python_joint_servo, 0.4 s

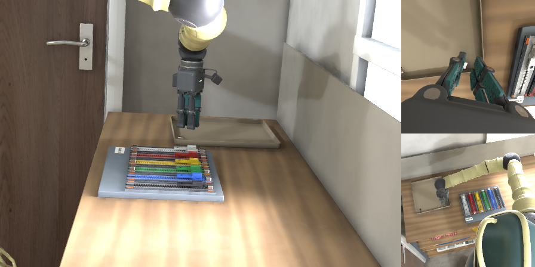R joints 67 48 88 103 70 75 -66, 690 -212 63, 0 0 -100, -83 -55 0, 21. Torso joints 832. Base. Camera -389 -1676 509, 59 77 -26, 80 -59 6
arm.servo_j([1.164, 0.838, 1.538, 1.796, 1.220, 1.309, -1.147])
arm.gripper.move(0.021)
torso.move(0.832)
base.move(0.000, 0.000, 0.000)

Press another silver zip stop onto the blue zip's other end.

arm.servo_j([1.154, 0.820, 1.530, 1.769, 1.210, 1.292, -1.151])
